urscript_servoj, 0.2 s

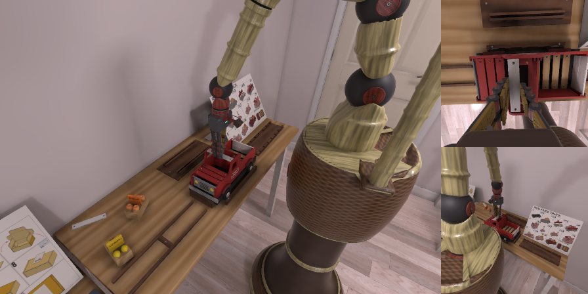R joints -4 12 43 102 0 22 19, 484 33 181, 0 0 -100, -26 -96 0, 21. Torso joints 423. Base. Camera 239 781 799, 25 -76 -60, -95 -32 1
servoj([-0.0676, 0.2108, 0.7496, 1.7886, 0.0084, 0.3893, 0.3280])
rq_move(214)
set_torso([0.423])
set_base([0.000, 0.000, 0.0000])

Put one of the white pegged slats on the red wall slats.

servoj([-0.0693, 0.1941, 0.7423, 1.7978, 0.0044, 0.4017, 0.3330])
rq_move(225)
set_base([0.000, 0.000, -0.0001])
